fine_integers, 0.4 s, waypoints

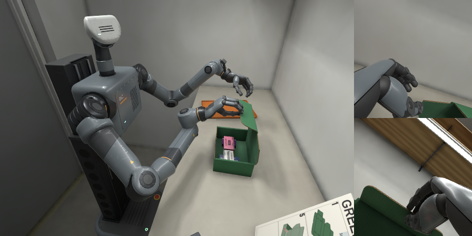R 606 17 1105, 96 1 -28, 28 -1 96, 8, tips 17 33 123, 24 57 124, 6 57 125, -13 57 121. L 659 238 1089, 30 -76 -57, -93 -37 0, 32, tips 17 -23 124, 26 -71 125, 6 -71 125, -15 -71 121. Base. Camera 493 -674 1483, -18 83 -53, 98 20 -3
60553,1668,110503,14241,14190,10796,774,1660,3265,12294,2438,5667,12374,560,5711,12466,-1344,5668,12067,65871,23788,108942,19894,-13472,10346,3175,1697,-2276,12354,2572,-7116,12486,560,-7088,12485,-1474,-7115,12126,0,0,0

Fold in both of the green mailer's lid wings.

55660,-5377,110584,18263,15963,12074,3208,1661,2194,12391,2589,7154,12475,560,7117,12467,-1433,7146,12067,65779,23752,109012,19900,-13478,10350,3227,1704,-2242,12360,2558,-7139,12489,560,-7108,12492,-1523,-7162,12131,61,2,-6
